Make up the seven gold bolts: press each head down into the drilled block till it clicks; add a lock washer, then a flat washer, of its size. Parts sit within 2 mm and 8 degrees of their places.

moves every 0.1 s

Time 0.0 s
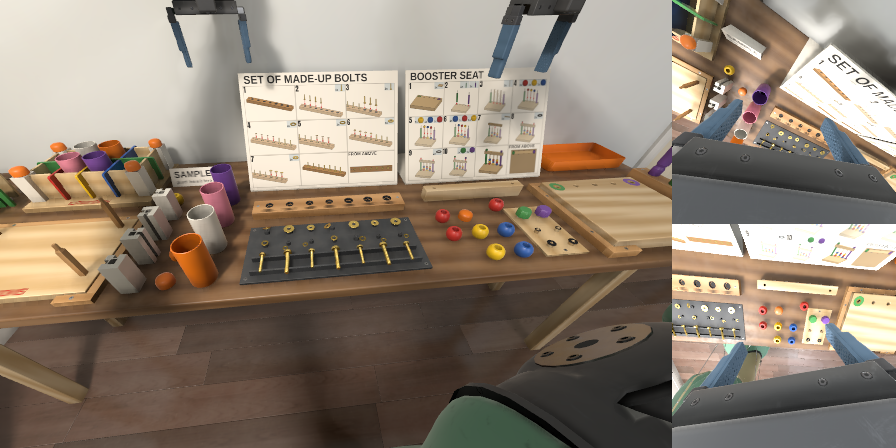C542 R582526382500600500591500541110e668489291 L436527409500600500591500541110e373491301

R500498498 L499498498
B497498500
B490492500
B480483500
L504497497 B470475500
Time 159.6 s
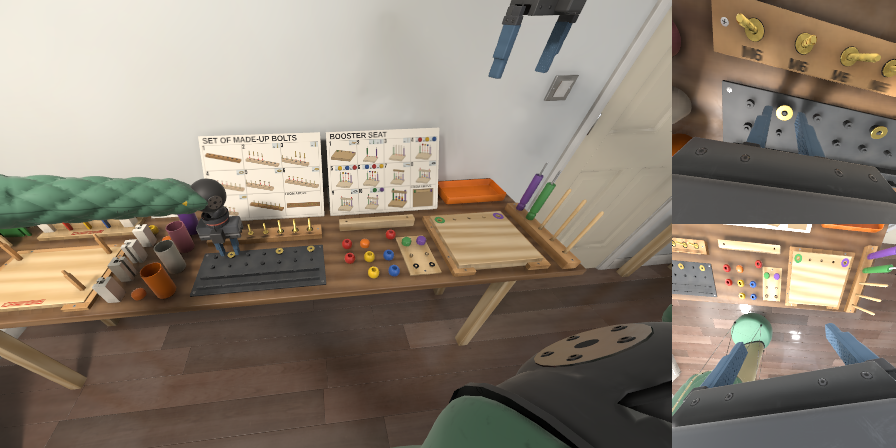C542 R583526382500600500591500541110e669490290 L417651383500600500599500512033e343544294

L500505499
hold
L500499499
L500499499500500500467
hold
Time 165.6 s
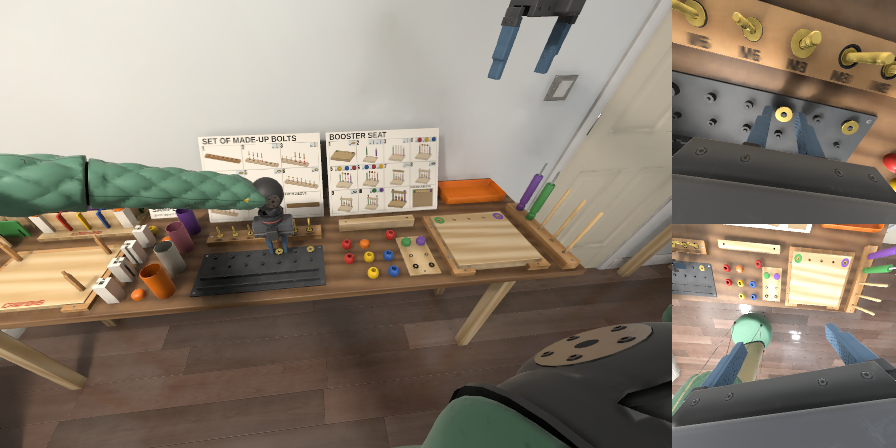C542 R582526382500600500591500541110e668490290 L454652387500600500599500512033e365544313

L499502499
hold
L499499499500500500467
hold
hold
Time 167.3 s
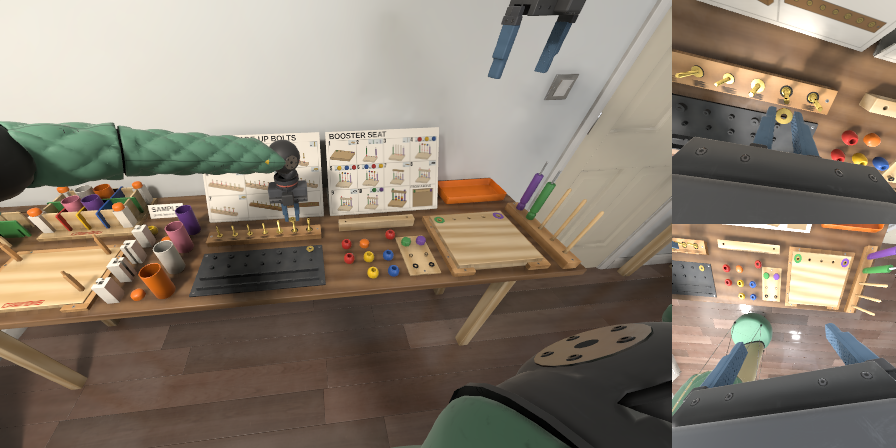C542 R582526382500600500591500541110e667489290 L464635407500600499599500512023e378539321

L498504512e512513508
L498504503e508510505
L499503499
L501503499
L501503499
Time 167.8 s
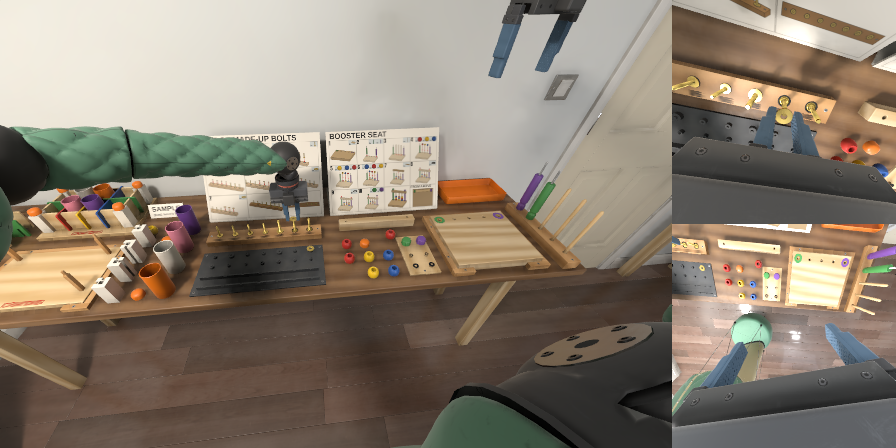C542 R582526382500600500591500541110e668489290 L464638410500600500599500512023e380541323

L500504499
hold
L499500498
hold
hold
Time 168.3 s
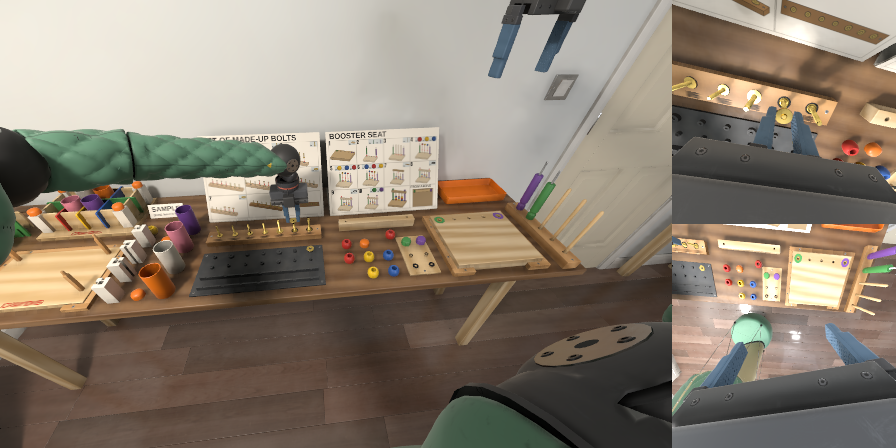C542 R582526382500600500591500541110e668489290 L464639410500600500599500512023e380542323

L500509499
L500519499
L499525498
L499521498
L499513498
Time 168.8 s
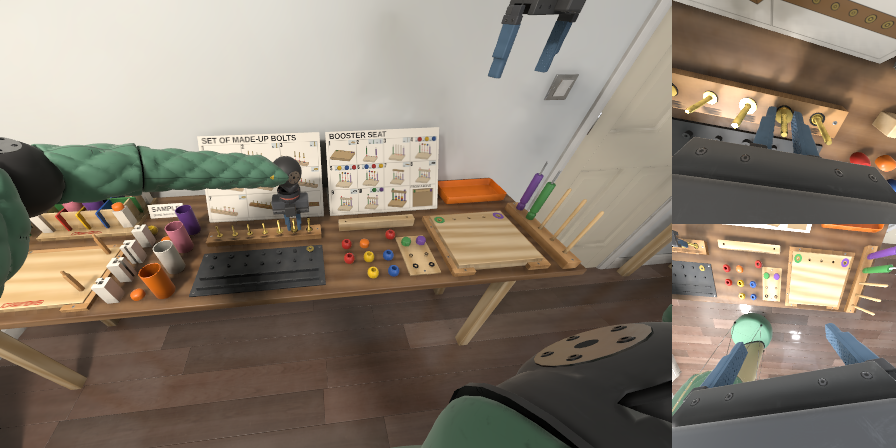C542 R582526382500600500591500541110e668489290 L464649410500600500599500512023e381548324

L499504498500500500510
L499500498
hold
hold
hold
hold
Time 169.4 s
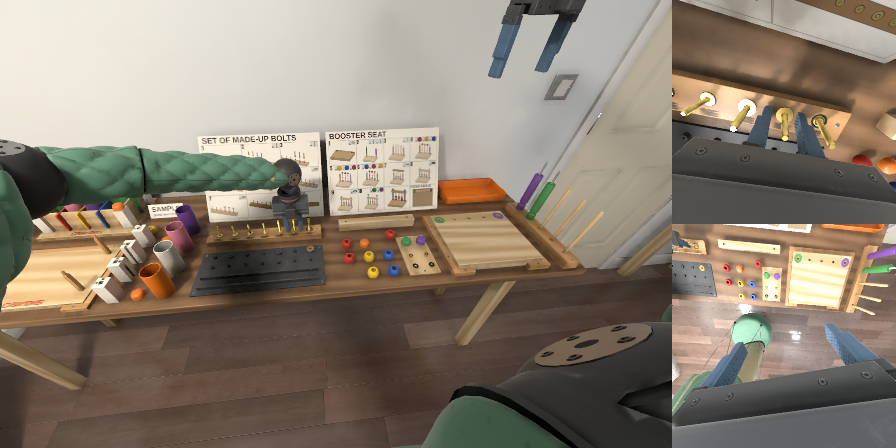C542 R582526382500600500591500541110e668489290 L463650410500600500599500512033e381549324

L501495492
L503492483
L509488473
L517488467e501490500
L526489466
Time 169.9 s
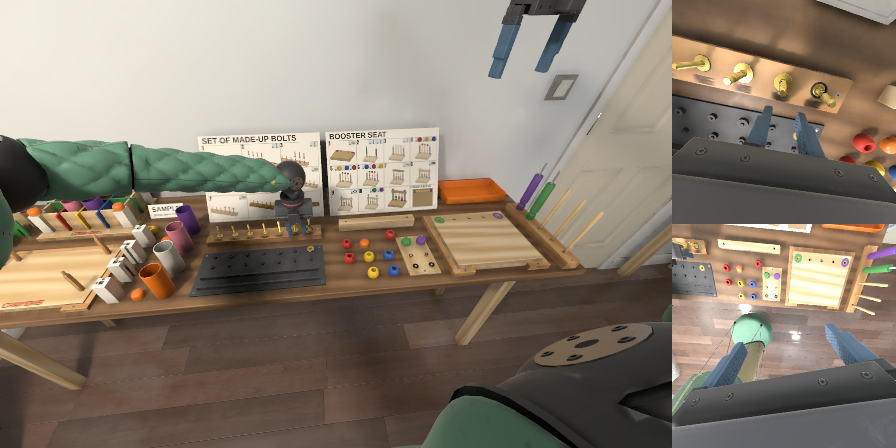C542 R582526382500600500591500541110e668490290 L469646399500600500599500512033e379545322

L530493470
L526499476
L517502485
L508502492
hold
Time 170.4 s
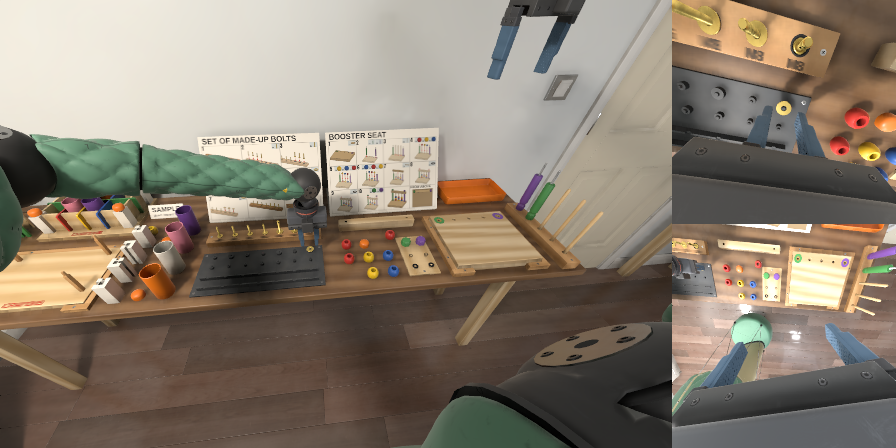C542 R582527382500600500591500541110e668489290 L478647391500600500599500512033e381543324

L499498498
hold
L500499499
L500506499
L499513499
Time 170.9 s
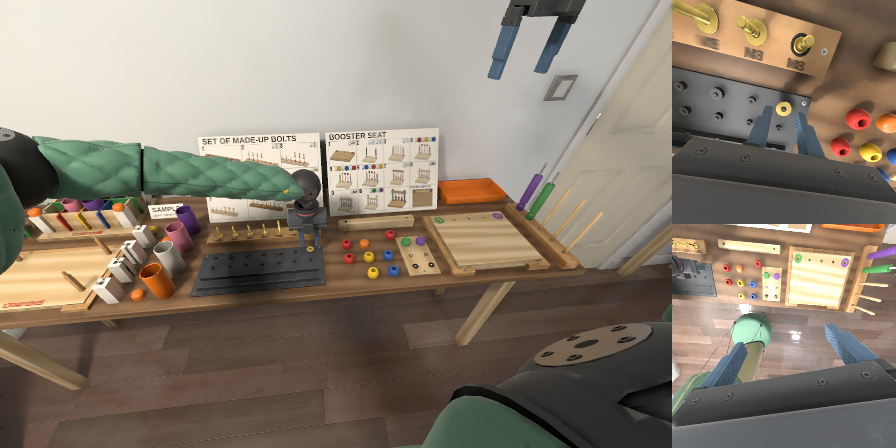C542 R582526382500600500591500541110e668489290 L478648391500600500599500512033e382544324

L499513498
L499509498
L499505499
hold
hold
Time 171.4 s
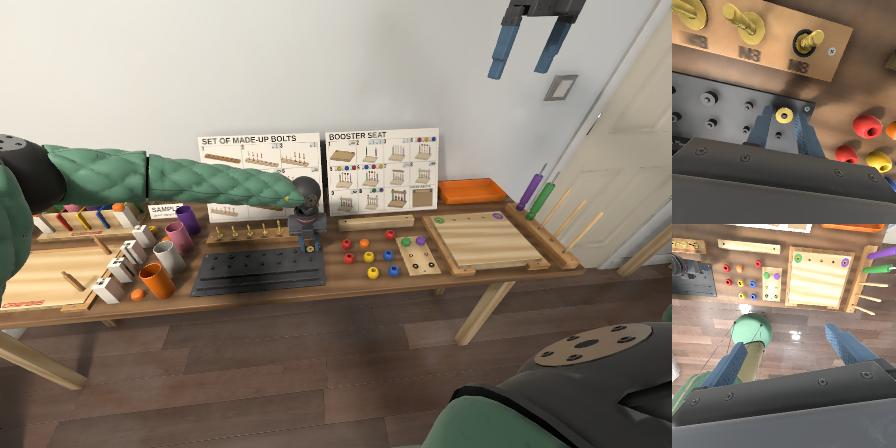C542 R582526382500600500591500541110e668489290 L478653390500600500599500512033e382547324

L500499499501500500467
hold
L499499499500500500500
hold
hold
L500498498
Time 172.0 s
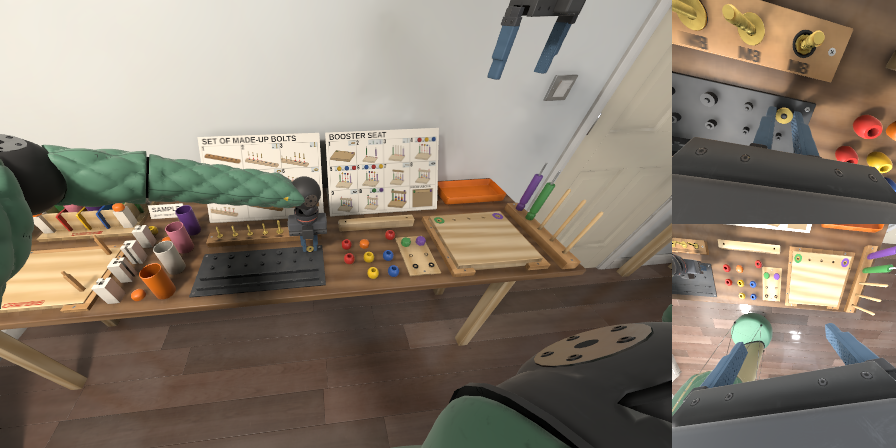C542 R582526382500600500591500541110e668489290 L478653390500600500599500512023e382547324

hold
hold
hold
L499488500
L499477503
L498466515e508487503
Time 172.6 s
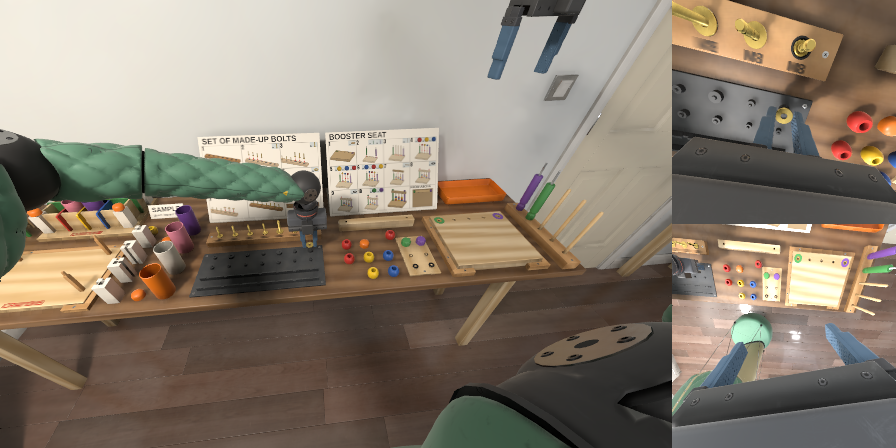C542 R582526382500600500591500541110e668489290 L478647392500600500599500512023e382545324

L497463527
L496466537
L495475540
L496489532
L497499523
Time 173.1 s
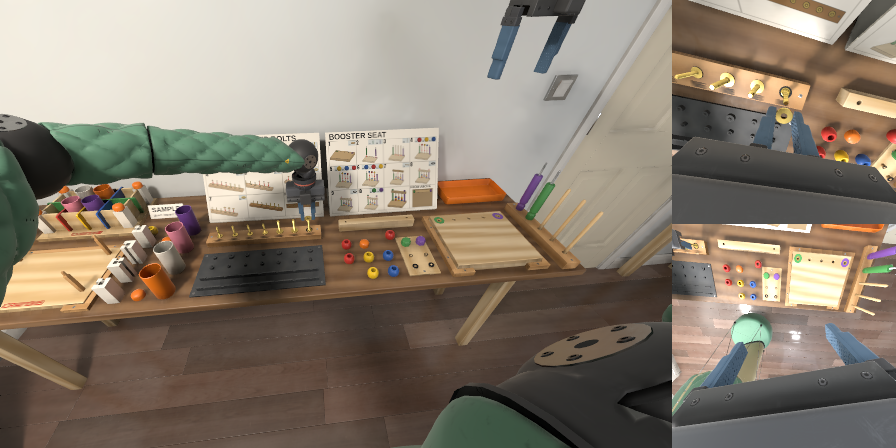C542 R582527382500600500591500541110e668489290 L476636409500600499599500512023e387541326

L498504510
L499504502
L499504498
L500503498
L500503499
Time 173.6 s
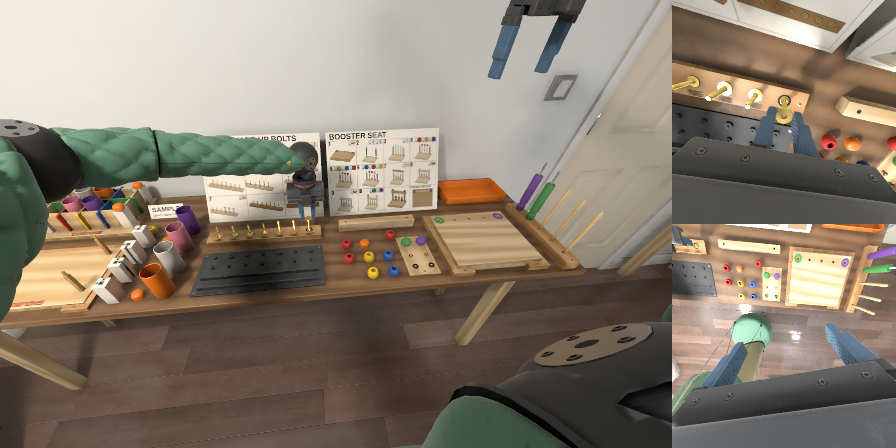C542 R582526382500600500591500541110e668489290 L476638411500600500599500512023e389543327

L500504499
hold
hold
hold
L499509498
L499520499
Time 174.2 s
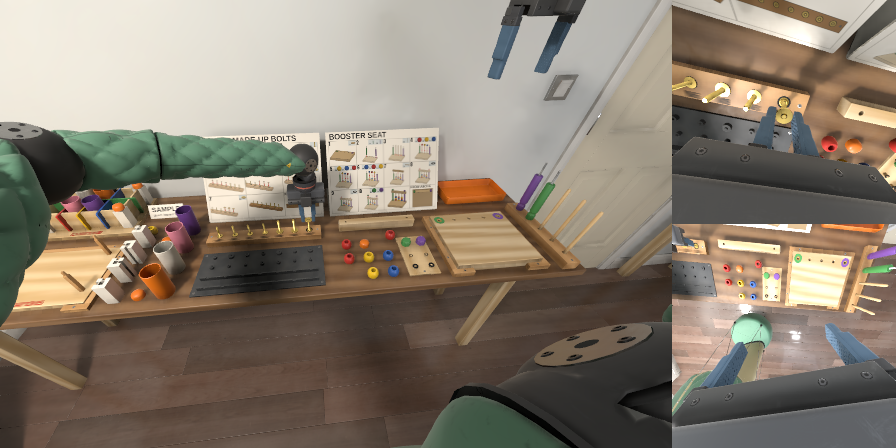C542 R582526382500600500591500541110e668489290 L476641411500600500599500512023e389545327

L499525499e511520506
L500520499e511514505
L500512498e507512503
L500505498500500500510e507510503
hold
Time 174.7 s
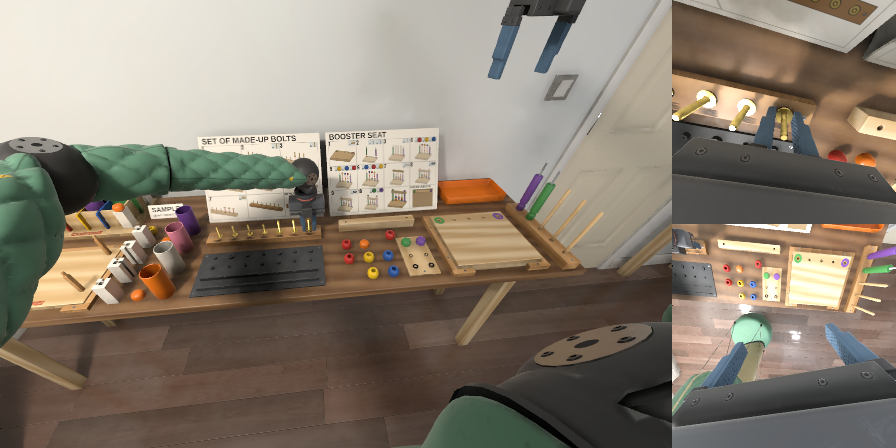C542 R582526382500600500591500541110e668489290 L476650411500600500599500512023e390549328

hold
hold
L499499499
hold
hold
